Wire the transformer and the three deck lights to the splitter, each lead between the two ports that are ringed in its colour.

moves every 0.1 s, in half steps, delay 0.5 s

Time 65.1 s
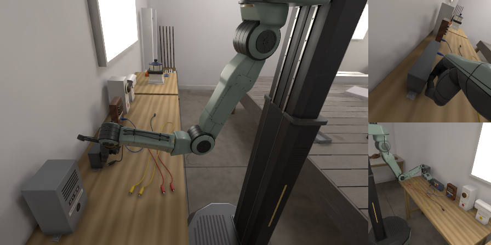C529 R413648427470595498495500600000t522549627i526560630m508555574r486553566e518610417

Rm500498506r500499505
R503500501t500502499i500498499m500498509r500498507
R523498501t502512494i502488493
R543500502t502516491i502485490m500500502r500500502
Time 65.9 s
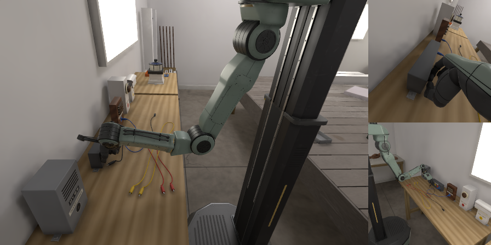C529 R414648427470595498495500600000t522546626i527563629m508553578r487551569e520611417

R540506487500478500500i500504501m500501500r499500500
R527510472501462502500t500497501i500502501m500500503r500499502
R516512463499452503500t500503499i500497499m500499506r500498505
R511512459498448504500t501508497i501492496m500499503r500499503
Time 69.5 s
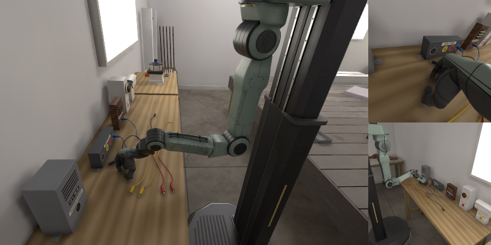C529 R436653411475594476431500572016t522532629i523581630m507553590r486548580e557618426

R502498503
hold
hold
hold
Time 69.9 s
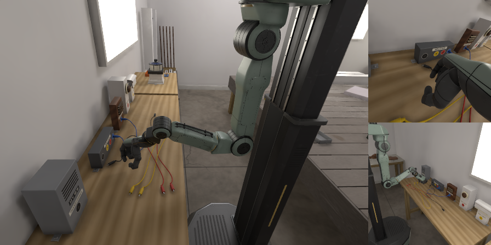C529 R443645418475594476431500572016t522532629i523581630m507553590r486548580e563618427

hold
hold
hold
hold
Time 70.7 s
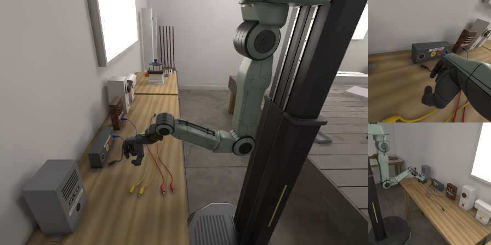C529 R444644419475594476431500572016t522532629i523581630m507553590r486548580e563618427

hold
hold
hold
hold
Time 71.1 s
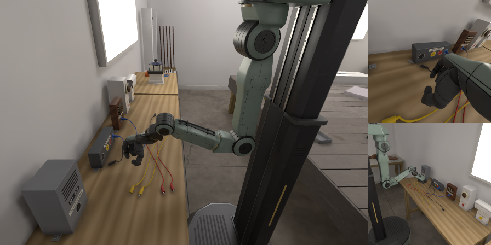C529 R444644419475594476431500572016t522532629i523581630m507553590r486548580e563618427

hold
hold
hold
hold
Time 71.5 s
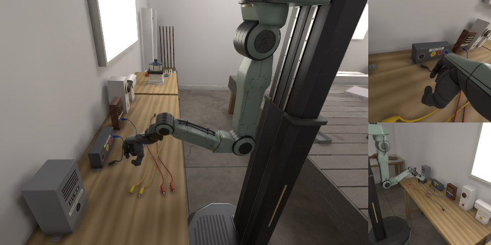C529 R444644419475594476431500572016t522532629i523581630m507553590r486548580e563618427

hold
hold
hold
R487492516494506495500t500496500i499503500
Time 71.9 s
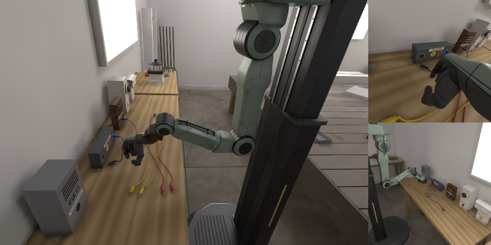C529 R444644419475594476431500572016t522532629i523581630m507553590r486548580e563618427

R474482532488514489500t500493500i499507500
R463478545483520485500t499490502i498510502
R457478551482522484500t496489508i498510507
R461480546483518485500t496489514i497510513
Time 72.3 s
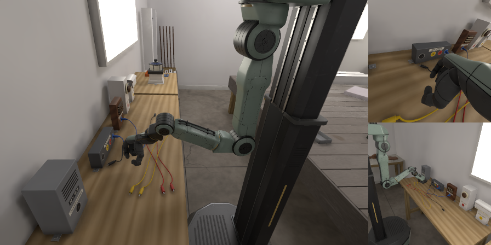C529 R444644419475594476431500572016t522532629i523581630m507553590r486548580e563618427

R472484534488514489500t498491514i498508513
R486490519494508495500t498496508i499505508
hold
Rt501500500
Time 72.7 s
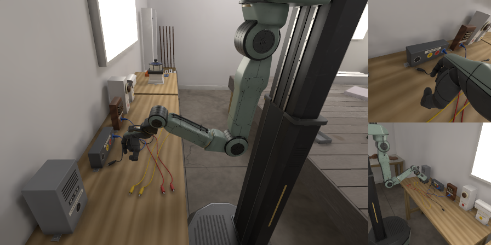C529 R438640426480593469440514579028t522524630i522589632m507553590r486548580e548618426

Rt501499500
Rt501498500
hold
hold
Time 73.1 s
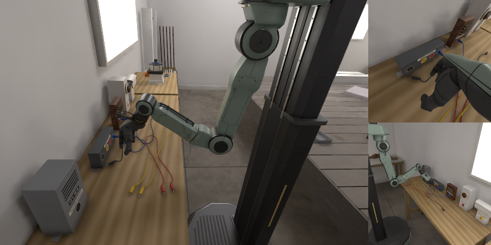C529 R433638432483591462448524582043t518514644i519599646m507553590r486548580e540617427

hold
hold
hold
R496502498
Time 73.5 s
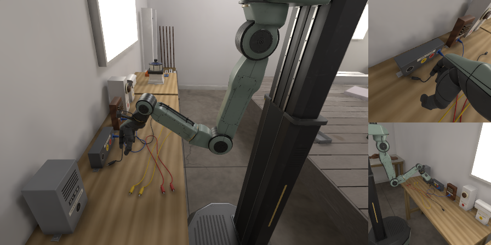C529 R433638432483591463448524582044t519513645i519599646m507553590r486548580e540617427

R481516486
R464530476t501500500
R456542472
R462550473
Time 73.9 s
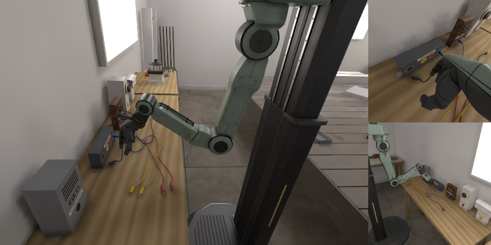C529 R433638432483591463448524582044t519513645i519599646m507553590r486548580e540617427

R485546481
R510534490
R534518489
R546506486
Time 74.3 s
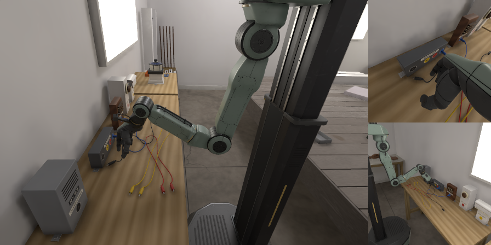C529 R428642428483591463448524582044t519513645i519599646m507553590r486548580e536616426

R551502482
R551502480
R551502480
R552500484
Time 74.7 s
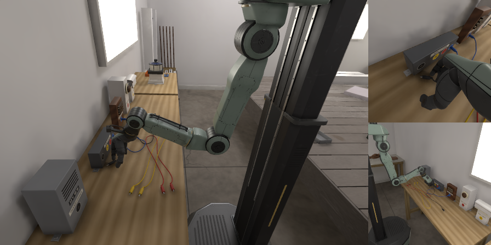C529 R426651425483591463448524582044t520513645i519599646m507553590r486548580e539617426

R551488490
R545474496
R535462505
R526460509
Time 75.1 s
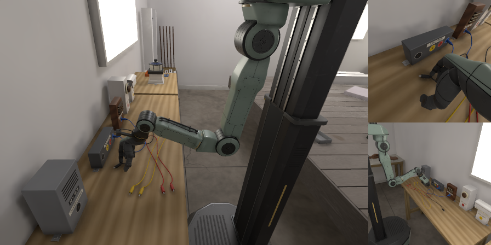C529 R437651421483591463448523582044t520513645i519599646m507553590r486548580e550618426

R513472508
hold
hold
hold
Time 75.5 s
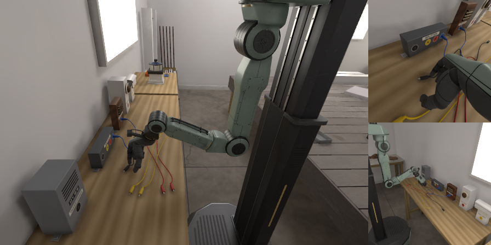C529 R448647419483591463448523582044t520513645i519599646m507553590r486548580e558618426

hold
R484496501500510500500
R465492502500522500500
R451488502500532500500
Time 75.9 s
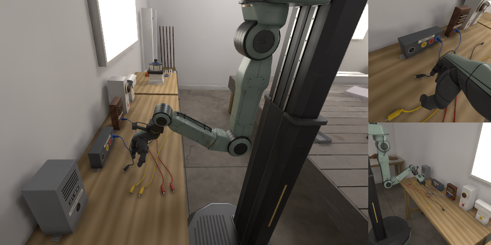C529 R450643420483591463448524582044t520513645i519599646m507553590r486548580e558618426

R441486502500540500500
R439486503500542500500
R442486503500540500500
R452488504500532500500
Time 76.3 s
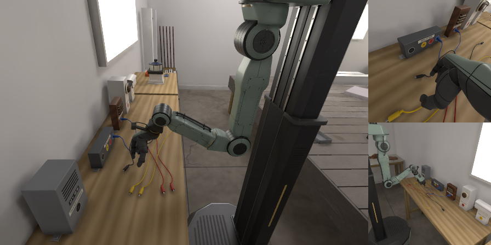C529 R448642420481591464453524585044t520513645i519599646m507553590r486548580e554618426

R465490502502522499500
R481494501502512499500
hold
hold
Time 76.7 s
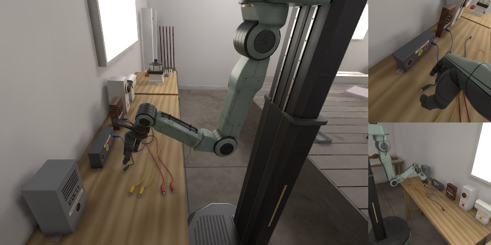C529 R435639421471591470480524595044t520513645i519599646m507553590r486548580e537616423

hold
hold
hold
hold
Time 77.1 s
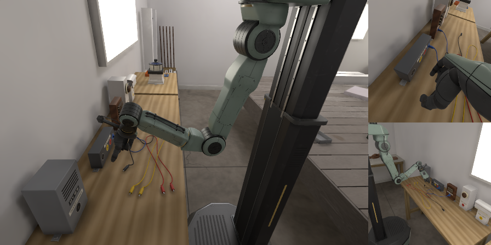C529 R428638422468591476494524597044t520513645i519599646m507553590r486548580e530614421

hold
hold
hold
hold
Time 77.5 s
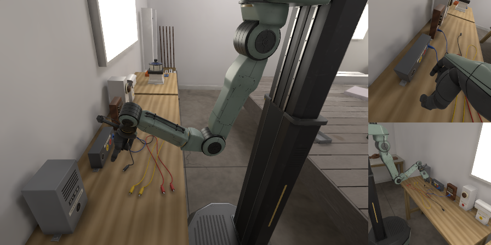C529 R428638422468591476494524597044t520513645i519599646m507553590r486548580e530614421

hold
hold
hold
hold
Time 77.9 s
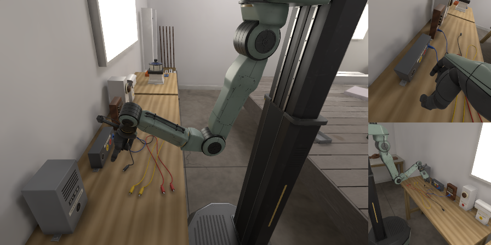C529 R428638422468591475494524597044t520513645i519599646m507553590r486548580e530614421

hold
hold
hold
R510504525503504501500t500501498i500498497
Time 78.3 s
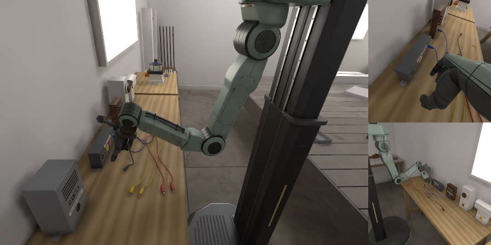C529 R428638422468591475494524597044t520513645i519599646m507553590r486548580e530614421

R520508551506508501500t501506491i501495492
R530510572508510502500t502509484i502492486
R535510587513512501500t502511487i502491488
R540508594513514501500t501511492i502491492
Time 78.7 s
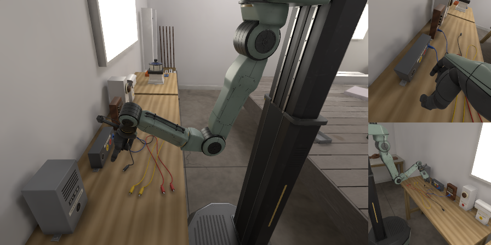C529 R428638422468591475494524597044t520513645i519599646m507553590r486548580e530614421

R539506597513514501500t501510498i502490498
R539508597513514498500i501494499
R536510596513514498500t500504500i500495500
R537514593514514500500t500501500i500496500
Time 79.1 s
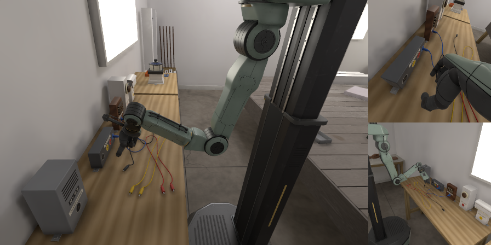C529 R434640437466593484500518598030t522522631i521590633m507553590r486548580e537616424

R535518587514514500500
R528516570512512499500t500501500
R520514551509508499500t500500499i500498499
R509508528t500506498i501493497m500500497r500501497
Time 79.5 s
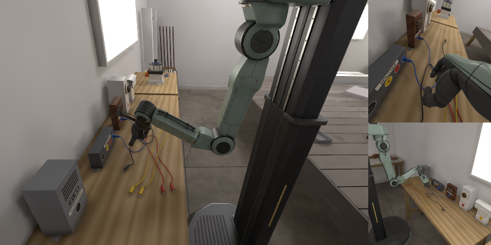C529 R442641456465593494509510599017t522531629i523582631m507553590r486548580e544617427

R503502508t500501500i500500499m501500500r500501500
R501500502502502499500t500503499i500497499m500500499r500500499
R500500500t500499501i499504502m500500502r500500502
hold
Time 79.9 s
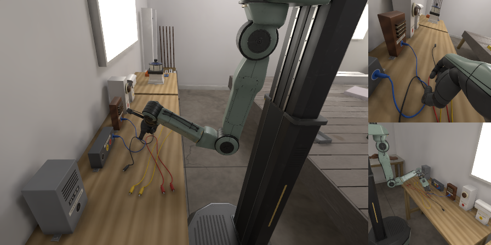C529 R449645474465594504518502598014t522533629i523579631m507553590r486548580e549618427

Rr500500501
Ri500501500
Rt500499500
hold
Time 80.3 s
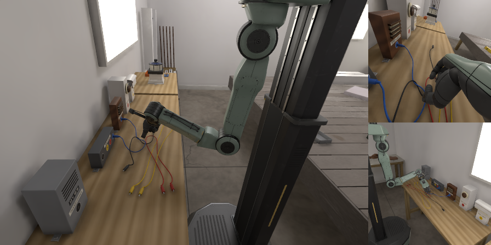C529 R450645477466594506519500598010t522536628i524576629m508553589r486549579e548618428

hold
hold
hold
hold
